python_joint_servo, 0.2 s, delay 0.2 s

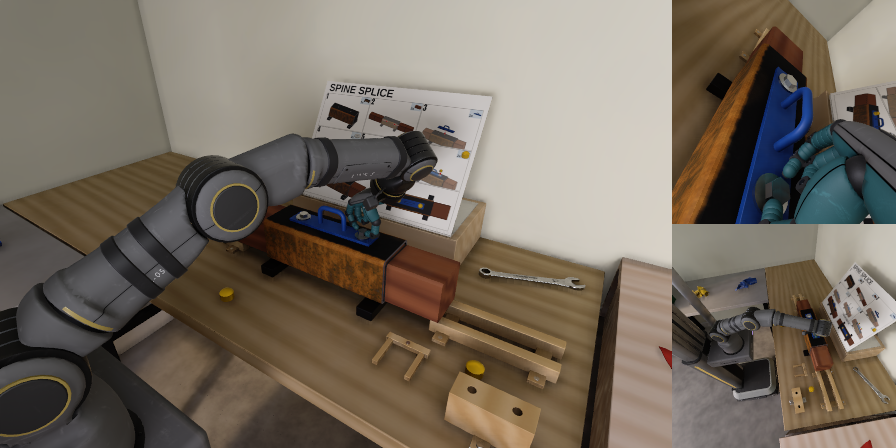R joints 17 55 -6 45 42 83 -96, 598 -75 953, 0 0 -100, 34 94 0, 13, tips 14 21 90, 14 57 91, 5 37 61. Torso joints 511. Base. Camera 18 -418 1348, 72 50 -48, 57 -82 -2
arm.servo_j([0.292, 0.951, -0.104, 0.780, 0.733, 1.455, -1.680])
arm.gripper.move(0.013)
arm.move_thumb(0.014, 0.021, 0.090)
arm.move_index(0.014, 0.057, 0.091)
arm.move_middle(0.005, 0.037, 0.061)
torso.move(0.511)
base.move(0.000, 0.000, 0.000)

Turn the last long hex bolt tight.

arm.servo_j([0.295, 0.937, -0.103, 0.816, 0.743, 1.426, -1.679])
arm.gripper.move(0.006)
arm.move_thumb(0.014, 0.026, 0.090)
arm.move_index(0.014, 0.052, 0.091)
arm.move_middle(0.005, 0.037, 0.062)
